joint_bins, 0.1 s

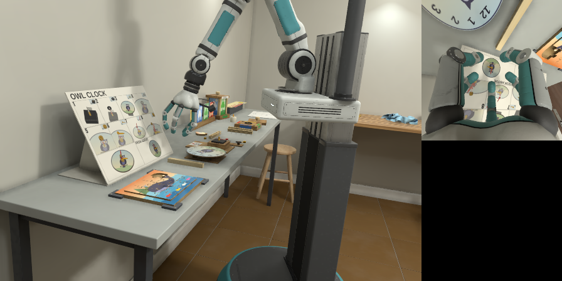R joints -9 20 133 2 10 -31, 506 75 123, 29 5 -96, 75 61 26, 59, tips 0 -37 146, 36 -12 147, 22 30 147, -22 30 147, -36 -11 147. Torso joints 720. Base. Camera 438 1345 388, -5 -97 -23, -100 3 6

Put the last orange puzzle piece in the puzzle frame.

137 126 131 129 127 146 95 128 128 128 128 128 128 128 128 128 128 128 128 128 128 128 128 128 128 128
